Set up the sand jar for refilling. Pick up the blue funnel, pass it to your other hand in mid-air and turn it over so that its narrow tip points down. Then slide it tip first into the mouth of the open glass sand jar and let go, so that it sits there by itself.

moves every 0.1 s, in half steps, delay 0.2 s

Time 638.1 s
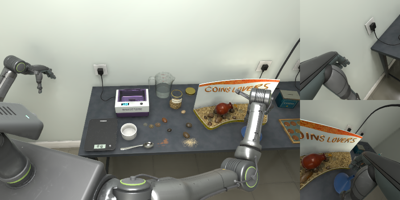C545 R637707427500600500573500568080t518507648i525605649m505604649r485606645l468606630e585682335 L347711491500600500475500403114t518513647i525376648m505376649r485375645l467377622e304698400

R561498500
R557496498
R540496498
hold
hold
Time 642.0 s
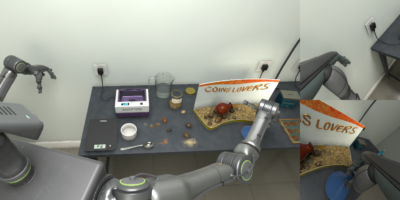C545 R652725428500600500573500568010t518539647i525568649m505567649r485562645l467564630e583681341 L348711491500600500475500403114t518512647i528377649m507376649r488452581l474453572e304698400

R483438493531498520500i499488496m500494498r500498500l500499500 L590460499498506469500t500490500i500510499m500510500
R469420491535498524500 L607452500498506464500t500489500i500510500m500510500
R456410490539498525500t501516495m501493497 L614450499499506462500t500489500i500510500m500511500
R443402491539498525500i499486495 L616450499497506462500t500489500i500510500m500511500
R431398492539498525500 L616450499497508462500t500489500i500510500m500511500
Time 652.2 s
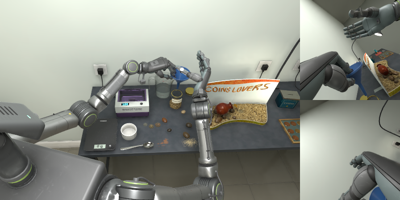C545 R551643455442474577581477553112t518491648i525621649m505621649r485621644l466620624e564716333 L536685479563575519428566478000t518455648i528440650m508438648r488449567l474450561e427686408

L494602504493500497500
L496596500
L497582497
L497554497
L495532496
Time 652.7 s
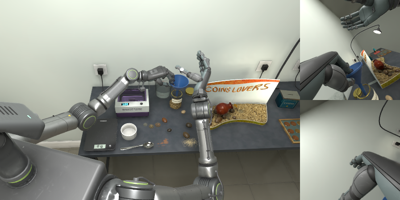C545 R551643455442474577581477553112t518491648i525621649m505621649r485621644l466620624e564716333 L535703481564575515429566475000t518455648i528440650m508438648r488449567l474450561e425689407

L495514496
hold
L495498496
hold
hold
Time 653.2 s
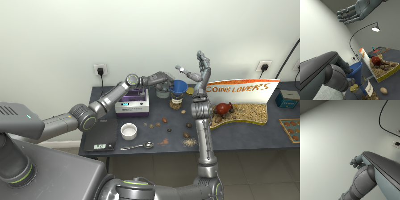C545 R551643455442474577581477553112t518491648i525621649m505621649r485621644l466620624e564716333 L535711481564575515429566475000t518455648i528440650m508438648r488449567l474450561e425690406

hold
hold
L493494495
hold
hold
hold
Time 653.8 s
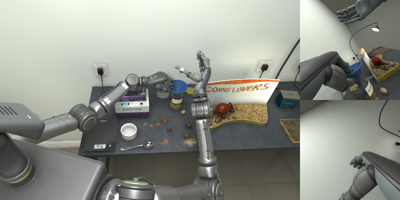C545 R551643455442474577581477553112t518491648i525621649m505621649r485621644l466620624e564716333 L535711481564575515429566475000t518455648i528440650m508438648r488449567l474450561e425690406

Lt502489497i499506498m499504499r500500499
L495494496t501496499i500502499m500501499
Lt500501500i500499500m500500499r500500501
Lm500499500r500500501
Li499499500m500499500
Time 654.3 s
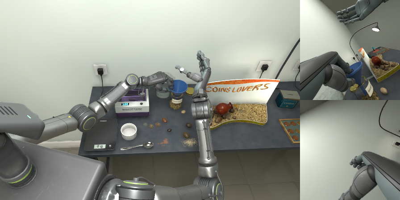C545 R551643455442474577581477553112t518491648i525621649m505621649r485621644l466620624e564716333 L535711481564575515429566475000t518456648i529440650m507437649r488449567l474450560e425691406

Lt500501500i500499500m500499500
Lt500503500i500497500m500497500
Lt500507500i500491500m500493500r500501502l501502502
Lt500509500i500484501m500489500r500502505l500501504
L493494495t500511500i500484500m500488500r500501504l501503505
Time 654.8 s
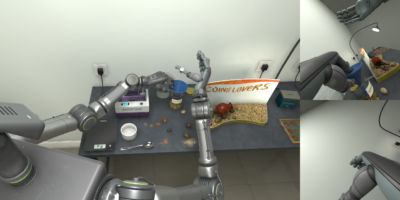C545 R551643455442474577581477553112t518491648i525621649m505621649r485621644l466620624e564716333 L535711481564575515429566475006t517459648i528437650m508434649r488449568l474450561e425691406

L484482491t500511500i500488499m500488500r500503505l501501506
L470466489t500511500i500490499m500489500r500502504l500500504
L451448483t501511500i500490499m500489500r500502504l500500504
L437434480t501512500i500489500m500489500
L426428475t500512500i500489500m500489500r500500502
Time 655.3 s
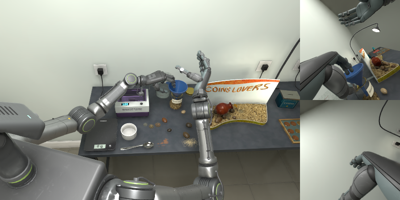C545 R551643455442474577581477553112t518491648i525621649m505621649r485621644l466620624e564716333 L532708480564575515429566475041t517475648i528416649m508416649r488453575l474453568e424693405

L423424471t500511500i500490500m500489500r500499502l501500501
L426432470t500506500
L434444472t500502500
L454462480t500499500
L475480487
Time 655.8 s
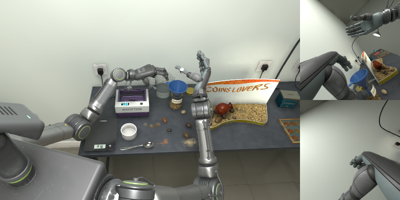C545 R551643455442474577581477553112t518491648i525621649m505621649r485621644l466620624e564716333 L518693475564575515429566475071t518490648i528401649m508400649r489453578l475453570e417704403

hold
Lt500499500
hold
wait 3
L500498500
hold
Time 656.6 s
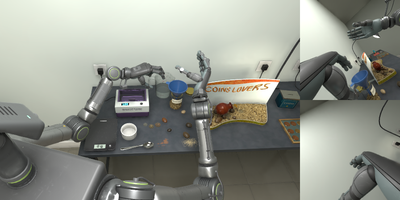C545 R551643455442474577581477553112t518491648i525621649m505621649r485621644l466620624e564716333 L514690473564575515429566475070t518488648i528401649m508400649r489453578l475453571e414706402

hold
hold
hold
hold
hold
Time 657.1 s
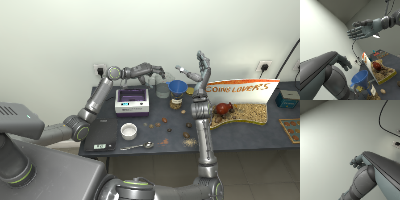C545 R551643455442474577581477553112t518491648i525621649m505621649r485621644l466620624e564716333 L514690473564575515429566475070t518488648i528401649m508400649r489453578l475453571e415706402

hold
hold
hold
hold
hold
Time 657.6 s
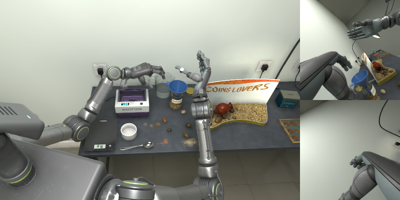C545 R551643455442474577581477553112t518491648i525621649m505621649r485621644l466620624e564716333 L514690473564575515429566475070t518488648i528401649m508400649r489453578l475453571e415706402

done
